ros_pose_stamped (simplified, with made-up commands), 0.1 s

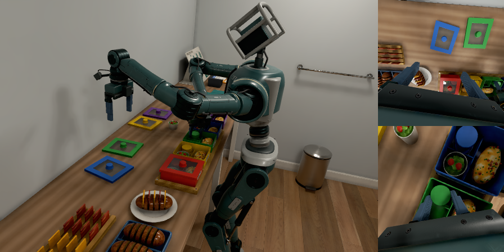R 283 24 58, 19 -28 -94, -82 -58 1, 47. L 498 421 279, 1 0 -100, -18 -98 0, 102. Base. Camera -8 1336 714, 22 -88 -42, -96 -28 8
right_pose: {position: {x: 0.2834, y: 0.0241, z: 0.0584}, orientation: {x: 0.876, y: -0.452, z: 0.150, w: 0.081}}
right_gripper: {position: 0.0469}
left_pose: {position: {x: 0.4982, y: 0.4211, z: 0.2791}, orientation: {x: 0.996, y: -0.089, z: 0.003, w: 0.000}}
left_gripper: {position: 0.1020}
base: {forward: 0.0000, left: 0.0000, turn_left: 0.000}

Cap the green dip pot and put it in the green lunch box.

right_pose: {position: {x: 0.2834, y: 0.0241, z: 0.0515}, orientation: {x: 0.876, y: -0.452, z: 0.150, w: 0.081}}
right_gripper: {position: 0.0382}
left_pose: {position: {x: 0.4981, y: 0.4211, z: 0.2791}, orientation: {x: 0.996, y: -0.090, z: 0.003, w: 0.000}}
base: {forward: 0.0000, left: 0.0001, turn_left: 0.000}
